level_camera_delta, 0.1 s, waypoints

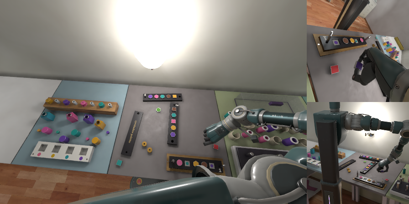R 297 695 184, -9 99 8, -84 -3 -53, 12, tips 18 29 106, 18 66 107, 6 45 63, -10 42 56, -22 41 51. Base. Camera 753, 0 85 52, 100 0 0

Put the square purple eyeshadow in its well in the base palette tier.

R502503470498477495488t500504498i501495498m500500500r500500500l501500500 B499500500
